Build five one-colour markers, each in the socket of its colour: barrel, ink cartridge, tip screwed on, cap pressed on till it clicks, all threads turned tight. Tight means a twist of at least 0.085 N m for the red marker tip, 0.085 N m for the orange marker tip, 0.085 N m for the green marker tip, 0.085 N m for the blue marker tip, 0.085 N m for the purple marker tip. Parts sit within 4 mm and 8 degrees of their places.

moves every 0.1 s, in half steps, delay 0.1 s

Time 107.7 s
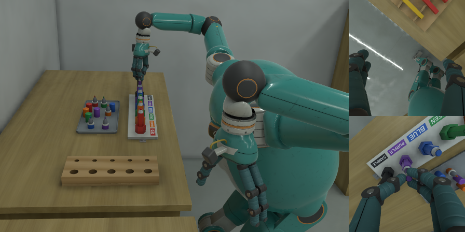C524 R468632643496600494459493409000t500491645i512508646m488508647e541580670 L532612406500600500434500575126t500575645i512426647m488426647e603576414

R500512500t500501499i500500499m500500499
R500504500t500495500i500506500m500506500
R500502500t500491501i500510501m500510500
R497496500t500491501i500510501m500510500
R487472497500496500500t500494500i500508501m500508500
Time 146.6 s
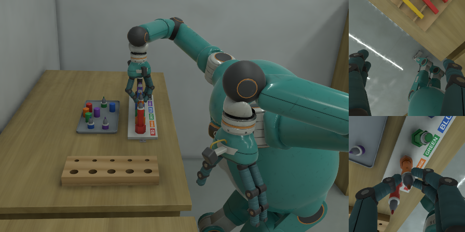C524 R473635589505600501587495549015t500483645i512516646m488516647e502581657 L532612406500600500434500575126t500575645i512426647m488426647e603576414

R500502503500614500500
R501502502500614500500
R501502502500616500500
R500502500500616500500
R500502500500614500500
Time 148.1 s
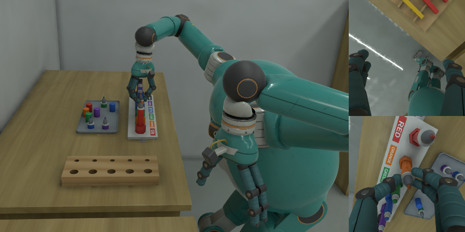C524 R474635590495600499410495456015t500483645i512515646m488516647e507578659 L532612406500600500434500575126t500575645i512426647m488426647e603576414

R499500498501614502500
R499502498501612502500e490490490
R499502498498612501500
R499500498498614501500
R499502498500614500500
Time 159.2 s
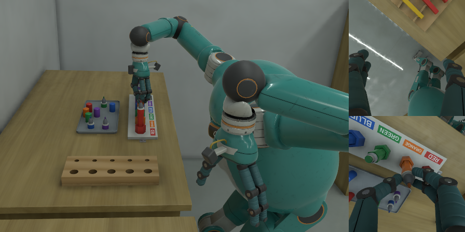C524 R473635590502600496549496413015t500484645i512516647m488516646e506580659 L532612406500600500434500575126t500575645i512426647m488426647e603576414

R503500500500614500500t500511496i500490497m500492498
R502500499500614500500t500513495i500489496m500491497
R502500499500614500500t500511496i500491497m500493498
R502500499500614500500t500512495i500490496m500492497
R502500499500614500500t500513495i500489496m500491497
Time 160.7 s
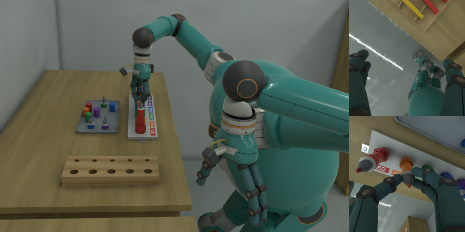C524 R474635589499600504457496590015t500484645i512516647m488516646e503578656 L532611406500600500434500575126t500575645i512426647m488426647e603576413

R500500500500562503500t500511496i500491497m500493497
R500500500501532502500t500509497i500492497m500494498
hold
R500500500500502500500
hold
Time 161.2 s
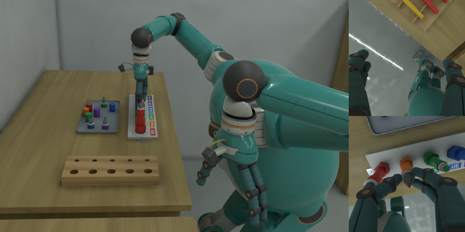C524 R474636589500600504505496600015t500483645i512516647m488516646e503576656 L532612406500600500434500575126t500575645i512426647m488426647e603576414

hold
Rt500507497i500494498m500495498
Rt500502499i500498499m500498499
R500498500500492500500t500499500i500501500m500501500
R500500500500478500500t500498500i500502500m500502500
R500500500500444500500t500497500i500503500m500503500
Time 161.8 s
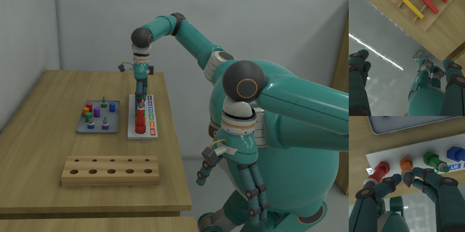C524 R474635589500600504501496600018t500482646i512518647m488517646e503576656 L532612406500600500434500575126t500575645i512426647m488426647e603576414

R500500500500410500500t500496500i500504500m500504500
R503500500502394499500t500495500i500505500m500505500
R503500500502390499500i500503500
R501500502500390500500i500502500e511500507
R500500503499392498500
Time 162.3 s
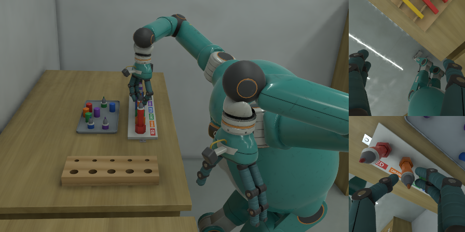C524 R474635589497600503424496565029t500476646i512523647m488522646e504578657 L532612406500600500434500575126t500575645i512426647m488426647e603576414

R500500503500390500500
R501502502500390500500
R501500502502390499500
R500500503502390499500
R498500501500390500500e508498504
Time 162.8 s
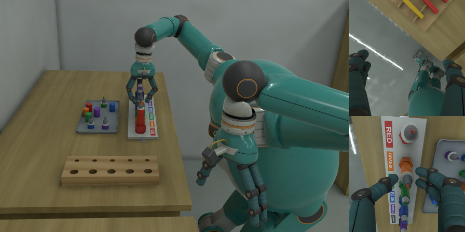C524 R474635590496600499409496459030t500476646i512523647m488523646e507579659 L532612406500600500434500575126t500575645i512426647m488426647e603576414

R498500501500392500500
R498500501500392500500
R498500501502390499500
R498500501502390499500
R497500500500392500500
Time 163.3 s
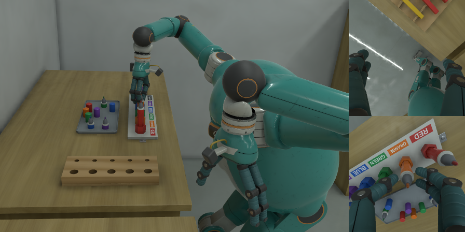C524 R474635590499600497477496403030t500476646i512523647m488523646e507579659 L532611406500600500434500575126t500575645i512426647m488426647e603576414

R497500500500392500500e496500498
R498500501500390500500
R499500498500390500500
R499500498502392499500
R499500498502392499500e488498492
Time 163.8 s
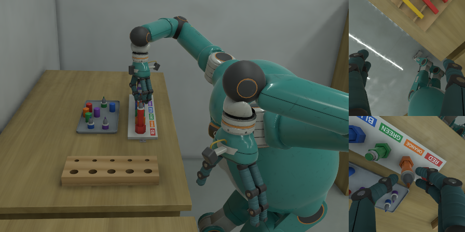C524 R473635590503600498578496437030t500476646i512523647m488523646e505581658 L532611406500600500434500575126t500575645i512426647m488426647e603576414

R499500498500396500500t500504500i500495500m500496500
R499500498500418500500t500505500
R500500500500448500500t500505500i500494500m500496500
R500500500500474500500t500505500i500494500m500495500
Rt500505500i500494500
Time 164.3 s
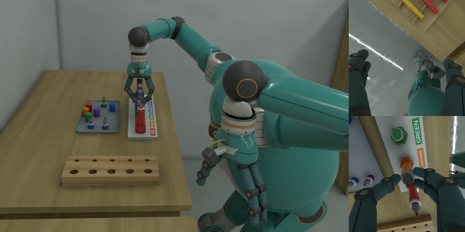C524 R473635590504600500600496495021t500481646i512518647m488519646e503581657 L532611406500600500434500575126t500575645i512426647m488426647e603576414

Rt500501500i500499500m500496500
R500500500500506500500t500502499i500498499m500499500
R500500500500528500500t500507497i500494497m500496498
R500502500500556500500t500514495i500489496m500492497
R501502502500586500500t500516493i500487495m500489496
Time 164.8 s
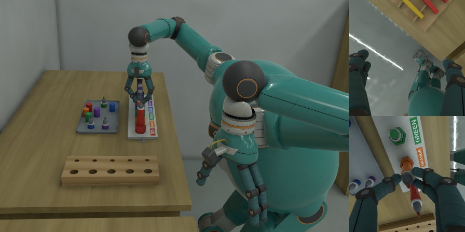C524 R473635590504600500598496482017t500482645i512516647m488517646e503581657 L532612406500600500434500575126t500575645i512426647m488426647e603576414

R501500502500606500500e514492507
R501500502500614500500i500487495
R501500502498616501500t500514494
R503500500500616500500
R503500500500616500500
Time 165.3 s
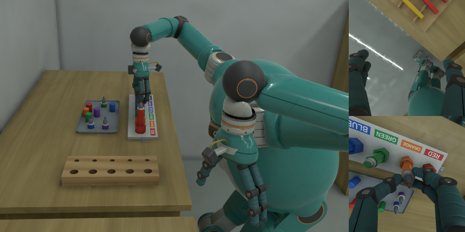C524 R474636590501600496528496404014t500484645i512516647m488515646e507580659 L532612406500600500434500575126t500575645i512426647m488426647e603576414

R502500499500616500500
R502500499500616500500
R502500499500618500500e503490497
R502500499500616500500
R500500497501616502500
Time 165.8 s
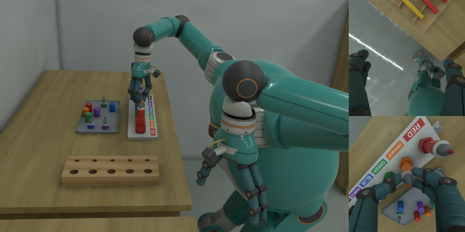C524 R474636590498600497436496424014t500484645i512516647m488515646e508579659 L532612406500600500434500575126t500575645i512426647m488426647e603576414

R500500497500616500500
R500500497498616501500
R500500497498616501500
R500500497500618500500
R499500498500618500500e492492494
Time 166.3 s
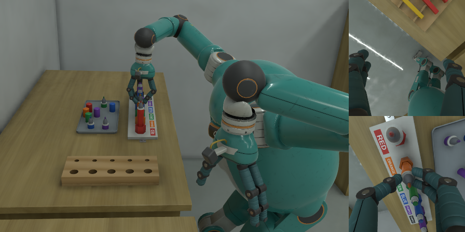C524 R474636589496600501402496521014t500484645i512516647m488515646e506579658 L532611406500600500434500575126t500575645i512426647m488426647e603576414

R499500498500616500500
R499500498500616500500
R497500500500616500500
R498500501500612500500t500512495i500492497e496490493
R500500500500584500500t500514494i500492497m500487495
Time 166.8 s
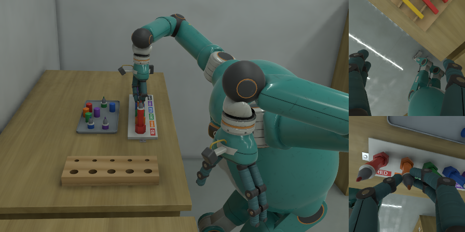C524 R473636589499600504473496596014t500484645i512513646m488518647e503578656 L532612406500600500434500575126t500575645i512426647m488426647e603576413

R503500500500548500500i500495498m500485494
R503500500500522500500i500496499m500483494
R503500500t500513495i500497499
hold
hold
Rt500510496i500497499m500487495
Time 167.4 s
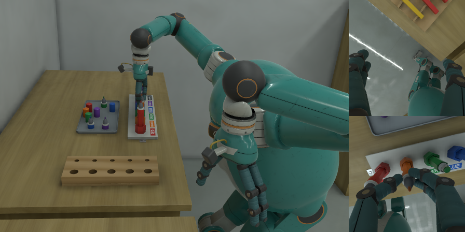C524 R473636589500600504505496600013t500485645i512511645m488519647e503576656 L532612406500600500434500575126t500575645i512426647m488426647e603576414

R503502500t500503499i500499500m500496499
Rt500499500i500501500m500501500
R503500500t500498500i500502500m500502500
R503498500t500497500i500504500m500503500
R500492500t500496500i500505500m500504500
R495460504500492500500t500494500i500511501
R489430512500482500500i500511501m500501500
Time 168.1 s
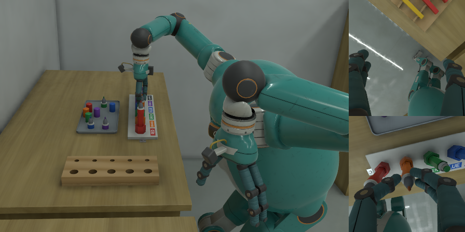C524 R474635589500600504505496600020t500481645i512514645m488523647e503576656 L532612406500600500434500575126t500575645i512426647m488426647e603576414

R476430525500462500500i500507501
R465448536500444500500
R457472545500430500500
R451494550502420499500
R449510552503416500500
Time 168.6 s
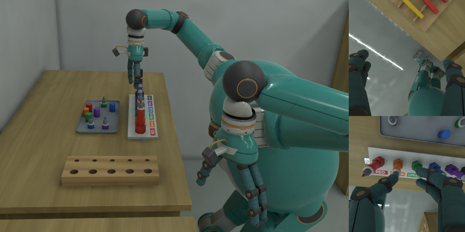C524 R466621597499600503465496594030t500476645i512523646m488524647e506575657 L532612406500600500434500575126t500575645i512426647m488426647e603576414

R449522552500416500500
R451528553500416500500
R451532553501416502500
R449536552501416502500
R449538552500416500500e503506503
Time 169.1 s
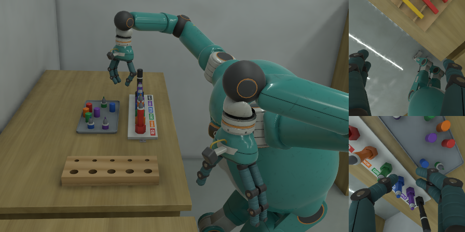C524 R452626611497600502409496542030t500476645i512523647m488524647e509579660 L532611406500600500434500575126t500575645i512426647m488426647e603576414

R451540553500416500500
R451540553501416502500
R449542552501416502500
R451542550500418500500
R459542541500430500500
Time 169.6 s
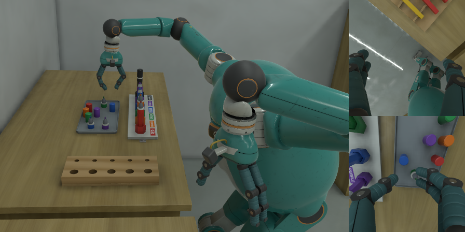C524 R438637625496600499406496466030t500476645i512523647m488524647e507582660 L532611406500600500434500575126t500575645i512426647m488426647e603576414

R470538532501446502500
R484522518501468502500
R494506505
hold
hold
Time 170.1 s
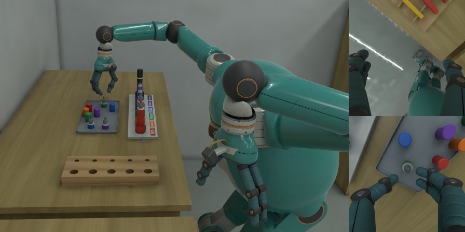C524 R431645632497600497428496431030t500476645i512523647m488524647e504585659 L532611406500600500434500575126t500575645i512426647m488426647e603576414

R500512497
R500526497
R500538497
R500544500e496502498
R500542500
